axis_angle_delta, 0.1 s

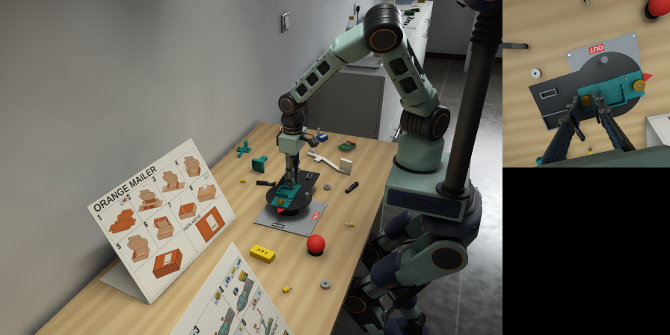R 403 122 88, 0 0 -100, 1 100 0, 23. Base. Camera -34 1288 865, 39 -77 -50, -90 -43 -4

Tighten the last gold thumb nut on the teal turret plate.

position: 0.1 0.1 0.2; rotation: -0.93 -0.34 0.12 0.4; gripper: 0.0
base: 0.0 0.0 0.0
